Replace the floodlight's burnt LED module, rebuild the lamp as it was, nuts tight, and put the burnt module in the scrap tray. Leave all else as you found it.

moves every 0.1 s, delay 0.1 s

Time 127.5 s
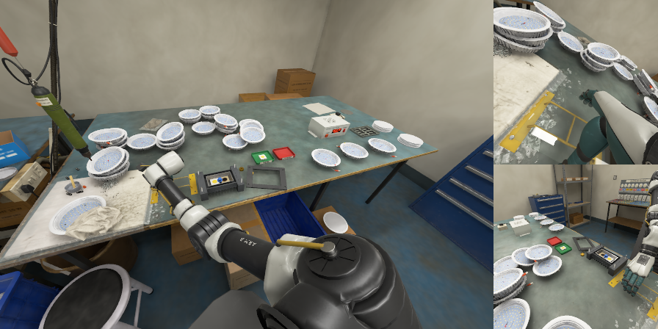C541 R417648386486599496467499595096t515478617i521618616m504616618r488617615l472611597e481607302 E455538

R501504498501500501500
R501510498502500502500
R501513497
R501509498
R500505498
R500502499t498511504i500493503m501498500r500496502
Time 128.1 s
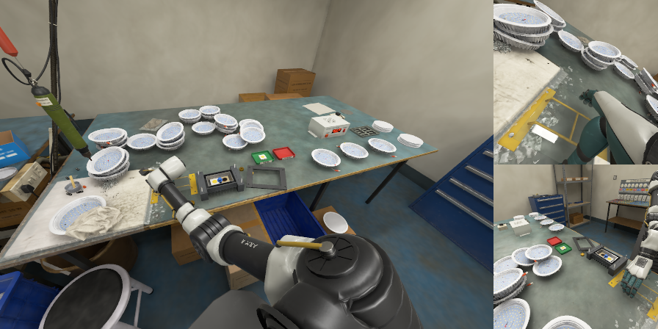C541 R417653386485599497467497594096t515478617i521618616m504616618r488617615l472611597e482609300 E455538

R500500499t500503501i500498501m500499500r500499501
Rt500499499i500501499m500501499r500501499l500501499
Rt502497498i500503498m500503498r500503497l500502498
Rt499495497i500504496m500505496r500505496l501502498
Rt496493495i500506495m500507495r500506496l499512488
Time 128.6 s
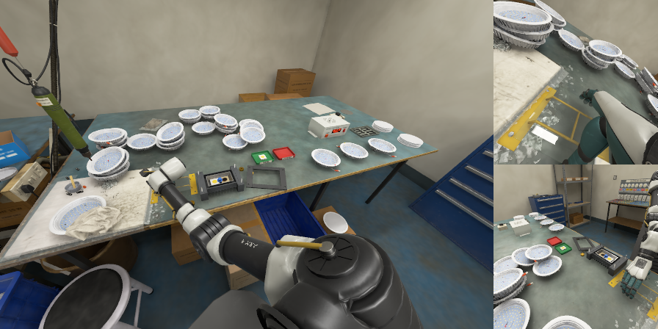C541 R417654386485599497467497594096t517475615i521621614m504620616r487621612l473611598e482608301 E455538

Rt497492495i500503498l498512489
Rt500496497i500500501m500502499r500502499l498508492
Rt502500500m500500501
Ri500499501
Rl500500501
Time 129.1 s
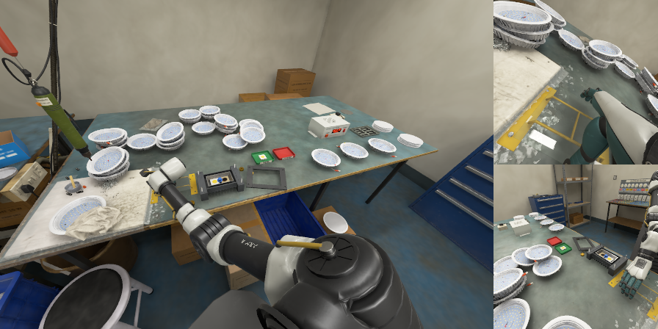C541 R417654386485599498467497594096t515469612i521623613m504624613r487625610l471621588e482609301 E455538

hold
hold
R500490498
R500482498
R500478499
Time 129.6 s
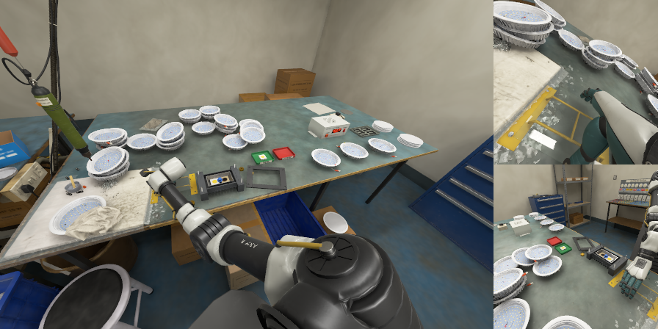C541 R417651386485599498467497594096t515469612i521624613m504624613r487625610l471619590e482609300 E455538

R500482499
R500488499
hold
hold
hold
